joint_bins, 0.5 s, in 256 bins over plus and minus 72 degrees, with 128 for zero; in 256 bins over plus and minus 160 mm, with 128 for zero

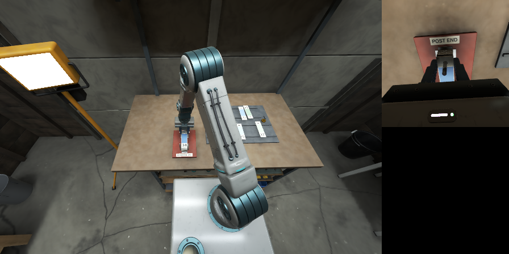R joints -23 44 -3 111 12 27 10, 490 176 66, -5 4 -100, 0 -100 -4, 35. Torso joints 553. Base. Camera -3 148 795, 59 -2 -81, -3 -100 0

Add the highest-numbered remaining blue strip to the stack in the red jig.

123 129 124 129 126 124 132 68 128 128 128 128
